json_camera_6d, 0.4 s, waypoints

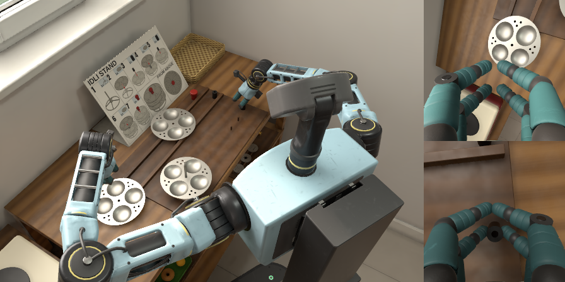R 118 -167 1591, -32 42 85, 60 -61 52, 0, tips 19 -9 128, 19 4 126, -19 16 130, -19 -15 130. L -321 94 1088, -23 37 90, 93 35 9, 6, tips 19 11 131, 19 -11 131, -19 -11 131, -19 11 131. Base. Camera 1127, 0 -66 -75
{"right": {"position": [0.118, -0.167, 1.591], "rotation": [-0.734, -0.677, 0.058, 0.601, -0.607, 0.519], "gripper": 0.000, "thumb": [0.019, -0.009, 0.128], "index": [0.019, 0.004, 0.126], "middle": [-0.019, 0.016, 0.130], "ring": [-0.019, -0.015, 0.130]}, "left": {"position": [-0.321, 0.094, 1.088], "rotation": [0.286, -0.861, 0.421, 0.931, 0.354, 0.090], "gripper": 0.006, "thumb": [0.019, 0.011, 0.131], "index": [0.019, -0.011, 0.131], "middle": [-0.019, -0.011, 0.131], "ring": [-0.019, 0.011, 0.131]}, "base": [0.000, 0.000, 0.000]}

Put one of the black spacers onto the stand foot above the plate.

{"right": {"position": [0.118, -0.168, 1.589], "rotation": [-0.734, -0.677, 0.058, 0.601, -0.607, 0.519], "gripper": 0.004, "thumb": [0.019, -0.014, 0.130], "index": [0.019, 0.011, 0.129], "middle": [-0.019, 0.011, 0.129], "ring": [-0.019, -0.010, 0.129]}, "left": {"position": [-0.321, 0.094, 1.088], "rotation": [0.286, -0.861, 0.421, 0.931, 0.353, 0.090], "gripper": 0.006, "thumb": [0.019, 0.012, 0.131], "index": [0.019, -0.011, 0.131], "middle": [-0.019, -0.011, 0.131], "ring": [-0.019, 0.011, 0.131]}, "base": [0.000, 0.000, -0.001]}
